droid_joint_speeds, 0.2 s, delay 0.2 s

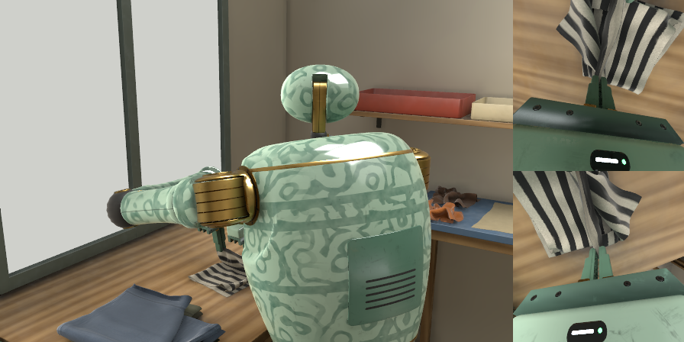R joints 105 1 -105 101 117 -104 110, 416 25 75, 7 -17 -98, 39 -90 19, 5. L joints 88 29 -82 101 105 -98 -56, 524 71 78, 7 -17 -98, -39 90 -18, 2. Torso joints 203. Base. Camera -855 647 685, 87 -44 -25, -45 -89 -1

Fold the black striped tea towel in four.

[-0.08, -0.56, -0.26, -0.49, 0.09, -0.14, 0.15, 1.00, -0.40, 0.41, 0.17, 0.28, -0.41, 0.52, -0.39, 0.99, 0.000, 0.000, 0.000, 0.00]
